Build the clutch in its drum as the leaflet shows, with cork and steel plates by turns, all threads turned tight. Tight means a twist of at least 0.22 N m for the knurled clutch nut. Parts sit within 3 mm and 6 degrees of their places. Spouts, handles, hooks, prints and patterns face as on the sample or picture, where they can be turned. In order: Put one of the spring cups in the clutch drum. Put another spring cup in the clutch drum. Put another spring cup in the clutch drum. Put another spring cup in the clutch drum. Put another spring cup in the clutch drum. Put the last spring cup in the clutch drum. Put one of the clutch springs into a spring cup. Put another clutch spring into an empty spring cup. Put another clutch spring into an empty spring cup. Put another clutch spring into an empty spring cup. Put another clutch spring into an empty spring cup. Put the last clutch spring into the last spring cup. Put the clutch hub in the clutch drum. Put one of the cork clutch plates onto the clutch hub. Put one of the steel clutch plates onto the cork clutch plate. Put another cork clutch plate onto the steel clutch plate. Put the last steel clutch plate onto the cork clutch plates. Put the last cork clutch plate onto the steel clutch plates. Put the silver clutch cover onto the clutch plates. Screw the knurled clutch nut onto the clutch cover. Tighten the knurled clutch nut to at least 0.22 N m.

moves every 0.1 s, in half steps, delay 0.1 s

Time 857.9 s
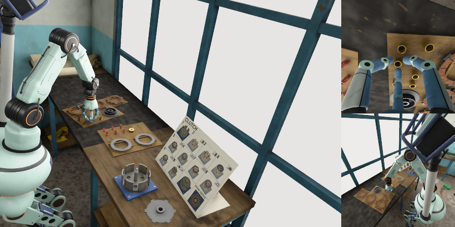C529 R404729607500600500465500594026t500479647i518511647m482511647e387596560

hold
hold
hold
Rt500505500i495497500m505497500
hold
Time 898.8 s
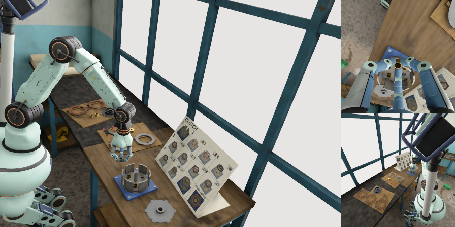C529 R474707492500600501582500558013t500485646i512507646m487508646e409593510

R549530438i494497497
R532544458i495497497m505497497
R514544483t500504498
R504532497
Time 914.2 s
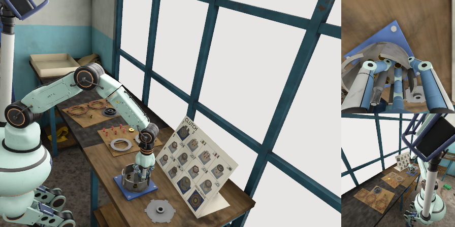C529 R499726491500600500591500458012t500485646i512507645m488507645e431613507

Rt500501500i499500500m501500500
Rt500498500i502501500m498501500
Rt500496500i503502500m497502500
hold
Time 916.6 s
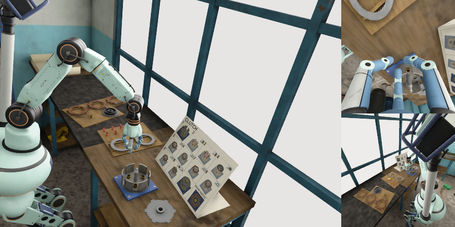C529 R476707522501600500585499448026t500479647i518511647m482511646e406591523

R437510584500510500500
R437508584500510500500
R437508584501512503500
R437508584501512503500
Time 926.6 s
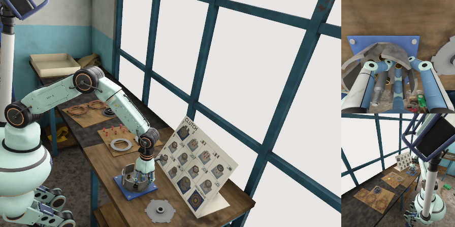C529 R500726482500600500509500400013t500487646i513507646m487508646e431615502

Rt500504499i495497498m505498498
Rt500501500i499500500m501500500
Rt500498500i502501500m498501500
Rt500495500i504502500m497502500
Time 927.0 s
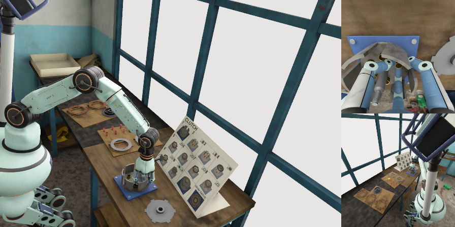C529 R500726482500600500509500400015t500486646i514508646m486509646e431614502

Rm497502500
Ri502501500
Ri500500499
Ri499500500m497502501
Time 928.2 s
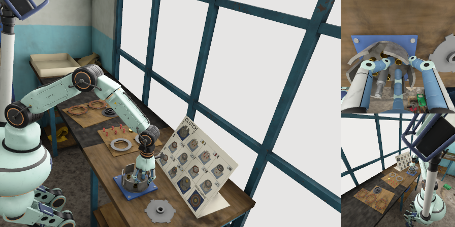C529 R500719482500600500509500400024t500482646i516509646m480512646e429611503

R490410515t500498500i502501500m502499500
R475418534
R460440558499500502500t500499500
R448472579
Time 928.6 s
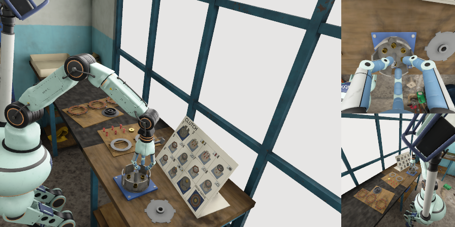C529 R495702489500600500509500400025t500480646i518510646m482511646e419601508

R442498587
R441510589
R440514590
R440514590
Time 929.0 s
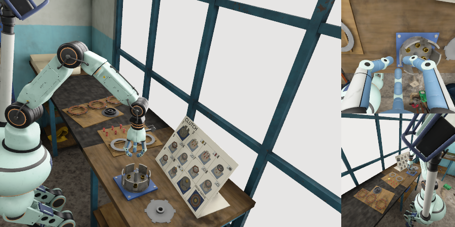C529 R484703506500600500509500400026t500479646i518510646m482511646e412594515

R441514589
R439516588
R439516588
R440514590
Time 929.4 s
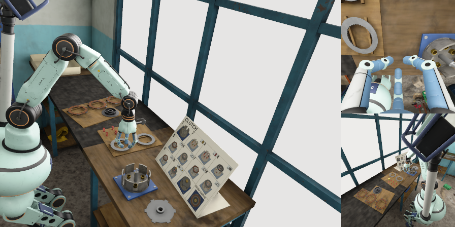C529 R471706526500600500509500400026t500479646i518510646m482511646e404590522

R440514590
R442514587500500500500
R442512587
R442514587
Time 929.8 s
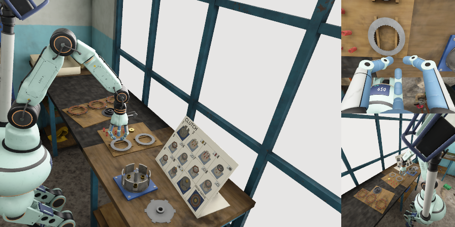C529 R458709546500600499509499400026t500479646i518510646m482511646e397587528

R441514589
R441514589
R443516585
R448518576
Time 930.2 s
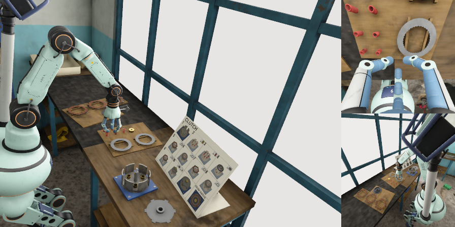C529 R443713567500600499509499400026t500479646i518510646m482511646e393587536

R459522560
R477526535
R491522516
R497510505
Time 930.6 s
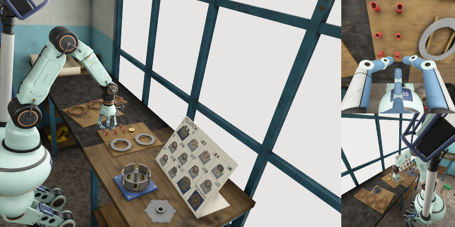C529 R437718576500600499509499400026t500479646i518510646m482511646e394589541

hold
hold
hold
hold
hold
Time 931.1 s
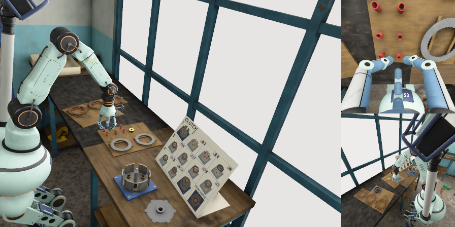C529 R437718577500600500509500400026t500479646i518510646m482511646e394589541

hold
R503518499
R503538499
R503540499
R503532499
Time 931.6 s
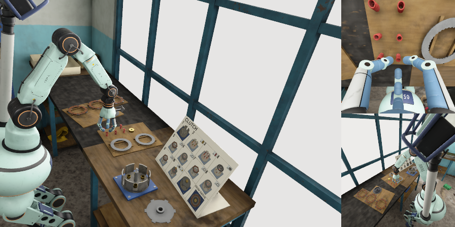C529 R438723576500600500509500400026t500479646i518510646m482511646e397592543

R500518500
hold
hold
hold
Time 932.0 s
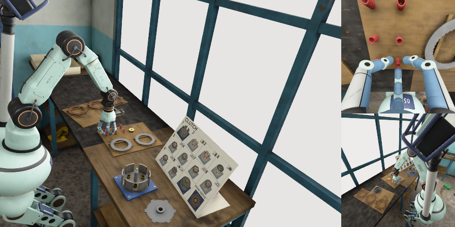C529 R438727576500600500509500400026t500479646i518510646m482511646e399593545

Rt500504500i497498500m503498500
hold
Rt500504500i497498500m503498500
Rt500504500i496498500m503498500
Rt500504500m503498500
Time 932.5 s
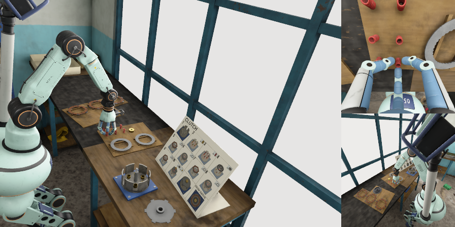C529 R438727576500600500509500400018t500484646i515509646m485509646e399593544

Ri496498500m503498500
Ri498499499m502499499
Rt500505498i493496497m507496497
Rt500510495i488493493m512493493
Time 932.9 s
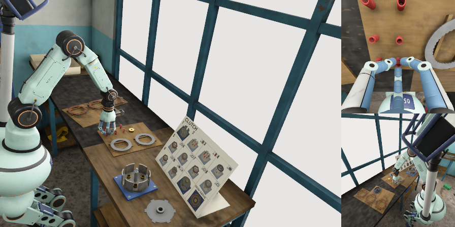C529 R438727576500600500509500400011t500487646i512507646m488507646e399593544

Rt500511494i486492492m514492492
hold
Ri488493493m512493493
hold
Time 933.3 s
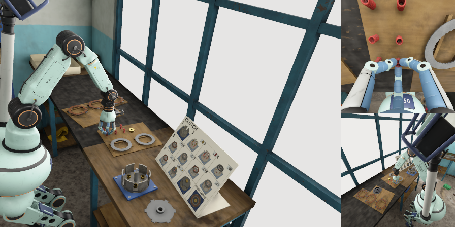C529 R438727576500600500509500400008t500488645i510506645m490506645e399593544

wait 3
R501490498
R502470496
R513458480
R532460454
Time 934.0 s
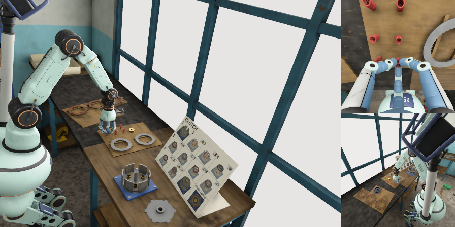C529 R438724576500600500509500400008t500488645i510506645m490506645e397592543

R547468430
R553476419
R554480418
R556480417
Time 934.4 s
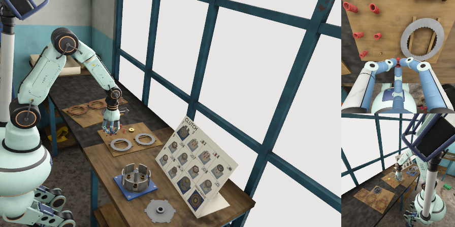C529 R447716563500600500509500400008t500488645i510506645m490506645e396588535

R556482417
R557482415
R556482417
R557482415
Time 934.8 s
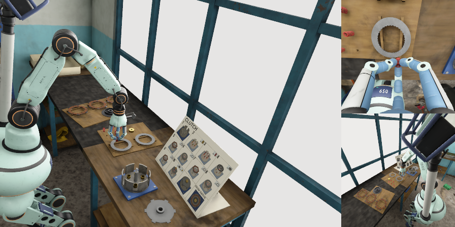C529 R459712544500600500509500400008t500488645i510506645m490506645e399588529

R556482417
R557482415
R556482417i489492493m511492493
R556482417
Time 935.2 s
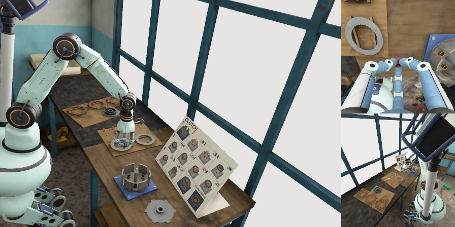C529 R472708525500600500509500400008t500488645i510506645m490506645e404590523

R556482417500500500500
R556482417
R556484417
R556484417
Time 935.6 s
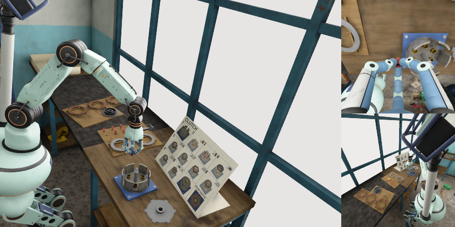C529 R485703504499600501509501400008t500488646i510506645m489506645e413596514

R556488417
R557496415
R547518430
R531548455
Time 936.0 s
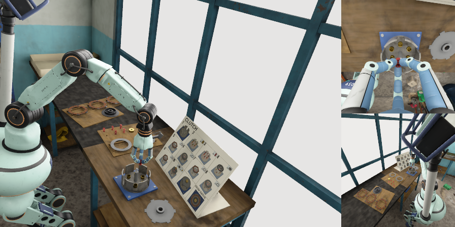C529 R496701488499600500509500400008t500488646i510506645m489506645e420601507

R516560479
R504550493
R500530500
hold
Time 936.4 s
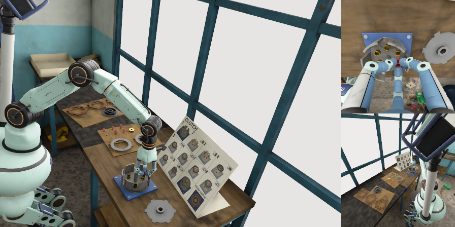C529 R500713481499600500509500400008t500488646i510506645m489506645e427609503

hold
hold
hold
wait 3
R498518499503500499500
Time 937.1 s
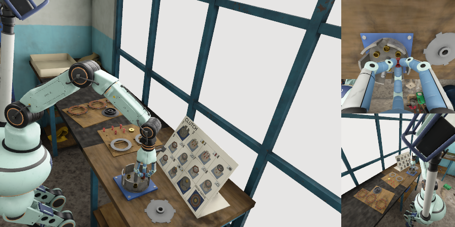C529 R500713481500600500509500400008t500488646i510506645m489506645e427609503

R498534499504500497500
R501534498504500497500
R500524500
R500518500
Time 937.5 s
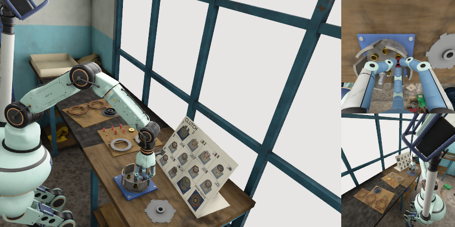C529 R500719481501600502509502400008t500488646i510506645m489506645e429611502

R499514502
R500514500
R500514500
hold
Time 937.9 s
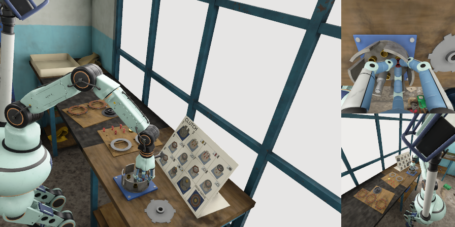C529 R500723481501600502509502400008t500488646i510506645m489506645e430613502

hold
R500500500
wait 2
Rt500505498i494496497m506496497
Rt500499500i499500500m501500500
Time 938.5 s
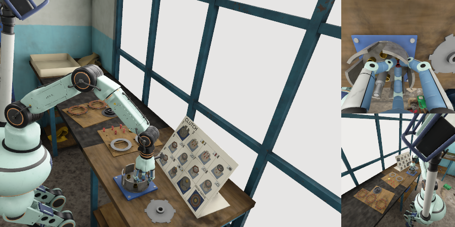C529 R500723481501600502509502400008t500488646i510506645m489506645e430613502

Rt500498500i502501500m498501500
Rt500496500i504502500m496502500
hold
hold
